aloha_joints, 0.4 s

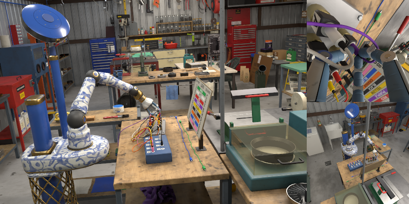R joints -77 48 -44 90 -9 24 63, 577 369 1017, 68 -4 -73, 73 -6 69, 9, tips 0 -17 147, 9 5 143, -8 6 144. Torso joints 579. Base. Camera 471 -1662 1685, 3 96 -27, 100 -6 -7
[-1.336, 0.829, -0.761, 1.570, -0.155, 0.425, 1.099, 0.06, 0.000, -0.017, 0.147, 0.009, 0.005, 0.143, -0.008, 0.006, 0.144, 0.579, 0.000, 0.000, 0.000]

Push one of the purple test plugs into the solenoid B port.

[-1.217, 0.760, -0.577, 1.550, -0.437, 0.479, 1.292, 0.15, 0.000, -0.017, 0.147, 0.018, 0.010, 0.148, -0.018, 0.010, 0.148, 0.578, 0.000, 0.000, 0.000]
